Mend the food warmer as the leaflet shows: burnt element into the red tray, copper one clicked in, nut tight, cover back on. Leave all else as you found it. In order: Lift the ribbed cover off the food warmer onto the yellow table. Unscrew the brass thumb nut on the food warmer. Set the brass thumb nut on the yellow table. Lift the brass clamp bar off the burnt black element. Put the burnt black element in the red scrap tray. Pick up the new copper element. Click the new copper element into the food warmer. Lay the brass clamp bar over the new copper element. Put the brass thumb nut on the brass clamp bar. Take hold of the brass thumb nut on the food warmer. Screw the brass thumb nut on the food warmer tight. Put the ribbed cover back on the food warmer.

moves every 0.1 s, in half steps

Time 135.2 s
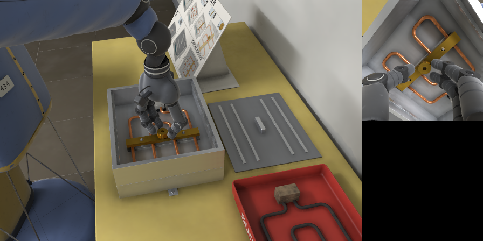C540 R478662433500600500415500553032t500472676i515527678m485526678e410543353

R499498504499404499500e493488510
R499496504500406500500
R497496506500406500500e493486510
R496498504500406500500
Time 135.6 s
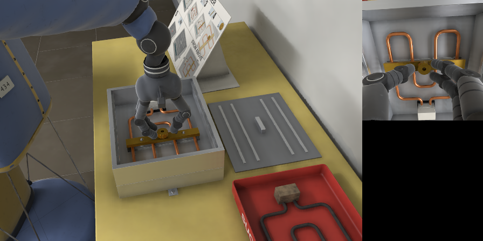C540 R478662434500600500401500483032t500472676i515527678m485526678e408540355

R497498503500404500500e493484510
R497498503500404500500
R496496504500406500500e491486511
R496498504500406500500
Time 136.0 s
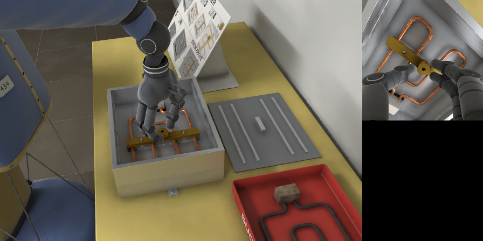C540 R477662434500600500437500422032t500472676i515527678m485526678e406536358

R497498503499406499500e491486511
R497502503500410500500t500506500i500494500m500493500e499498501
R496502504500418500500t500503500i500499500m500499500e516532473
R496502501500438500500t500507498i500494498m500494498e525550459
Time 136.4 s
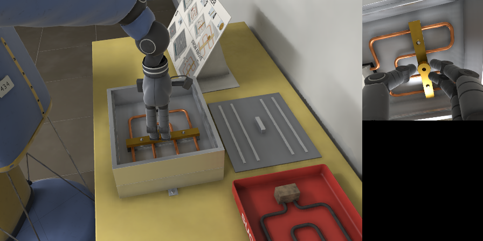C540 R477663434500600500500500400025t500476676i515524678m485523678e406536358

R499500499500468500500t500504500i500495500m500499499
Rt500500501i500496501m500500501
Rt500498501i500497501m500502501
R497498503t500503499i500498499m500498499
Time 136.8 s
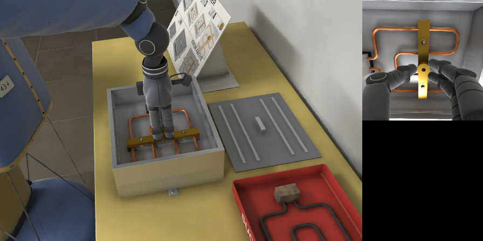C540 R477663434500600500514500401023t500476677i515521679m485523678e408540355

R497500503500512500500t500511496i500492497m500492497
R499498504500538500500t500514495i500490496m500490497
R499498504500566500500t500512496
R500498503500584500500t500514495i500488496m500490497
